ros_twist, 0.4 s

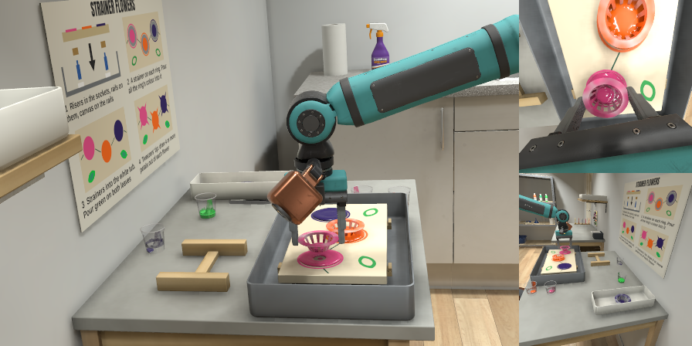R 560 -10 97, 1 0 -100, -100 0 -1, 73. Camera 543 1062 550, 10 -95 -29, -99 -8 -8

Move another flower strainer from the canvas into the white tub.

twist: {linear: {x: 0.037, y: -0.158, z: 0.013}, angular: {x: 0.00, y: 0.00, z: -0.74}}
gripper: {position: 0.067}
